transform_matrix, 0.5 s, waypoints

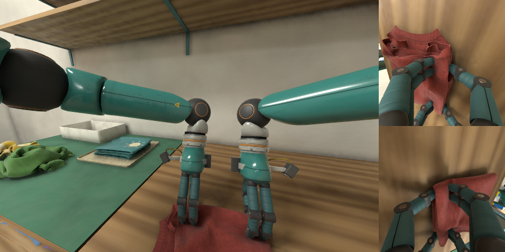R 434 -36 22, -37 -4 -93, -92 -12 37, 22, tips 0 -19 144, 12 20 147, -12 21 147. L 421 97 23, -37 -5 -93, 92 12 -37, 26, tips 0 21 144, 12 -23 146, -12 -22 146. Base. Head 18 14. Camera 196 28 285, 92 29 -24, 30 -95 0
right matrix: 0.124 -0.922 -0.367 0.434 -0.992 -0.116 -0.042 -0.036 -0.004 0.369 -0.929 0.022; gripper: 0.022; thumb: 0.000 -0.019 0.144; index: 0.012 0.020 0.147; middle: -0.012 0.021 0.147
left matrix: -0.129 0.919 -0.372 0.421 0.992 0.121 -0.046 0.097 0.003 -0.374 -0.927 0.023; gripper: 0.026; thumb: 0.000 0.021 0.144; index: 0.012 -0.023 0.146; middle: -0.012 -0.022 0.146
base: 0.000 0.000 0.000
head: 0.305 0.247

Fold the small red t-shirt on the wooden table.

right matrix: 0.126 -0.874 -0.469 0.428 -0.992 -0.111 -0.059 -0.037 -0.001 0.473 -0.881 0.016; gripper: 0.007; thumb: 0.000 -0.013 0.145; index: 0.012 0.010 0.146; middle: -0.012 0.012 0.146
left matrix: -0.132 0.871 -0.474 0.415 0.991 0.120 -0.056 0.096 0.008 -0.477 -0.879 0.018; gripper: 0.014; thumb: 0.000 0.016 0.146; index: 0.012 -0.015 0.146; middle: -0.012 -0.013 0.147
base: -0.001 0.000 0.000
